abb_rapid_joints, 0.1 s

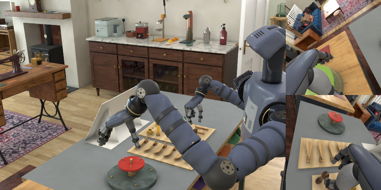R joints -34 38 57 123 90 -94 -31, 272 -431 159, -9 18 -98, 87 49 1, 25, tips 15 19 124, 15 74 125, 6 43 74, -10 40 66, -22 39 60. L joints 80 41 -46 91 68 -93 19, 610 225 392, 0 0 -100, -94 34 0, 96, tips 15 12 123, 21 -106 124, 4 -106 125, -13 -107 122, -28 -104 102. Torso joints 778. Base. Camera 511 1236 930, 2 -94 -35, -100 -1 -3
T_ROB_R: MoveAbsJ [-34.1,37.9,57.1,122.6,89.5,-93.8,-31.0], vmax, fine, tool0;
T_ROB_R: g_MoveTo 24.5;
T_ROB_R: Set_thumb [15.3,19.0,124.1];
T_ROB_R: Set_index [15.3,73.7,125.2];
T_ROB_R: Set_middle [6.4,43.3,74.2];
T_ROB_R: Set_ring [-10.0,40.1,66.4];
T_ROB_R: Set_little [-21.6,39.1,59.9];
T_ROB_L: MoveAbsJ [80.4,41.4,-45.7,91.0,67.7,-93.0,18.8], vmax, fine, tool0;
T_ROB_L: g_MoveTo 96.0;
T_ROB_L: Set_thumb [15.1,12.0,123.1];
T_ROB_L: Set_index [21.1,-105.7,124.2];
T_ROB_L: Set_middle [4.0,-106.2,125.3];
T_ROB_L: Set_ring [-12.5,-106.9,121.5];
T_ROB_L: Set_little [-28.1,-104.4,102.2];
Set_torso [777.7];
Set_base [0.0,0.0,0.0];

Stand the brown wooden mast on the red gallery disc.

T_ROB_R: MoveAbsJ [-34.2,37.6,56.6,122.3,89.1,-93.6,-31.3], vmax, fine, tool0;
T_ROB_R: g_MoveTo 24.8;
T_ROB_R: Set_thumb [15.2,19.1,124.1];
T_ROB_R: Set_index [15.0,73.2,125.4];
T_ROB_R: Set_middle [5.6,43.3,73.9];
T_ROB_R: Set_ring [-10.1,39.9,66.7];
T_ROB_R: Set_little [-21.2,38.8,60.2];
Set_base [0.0,-0.1,0.0];
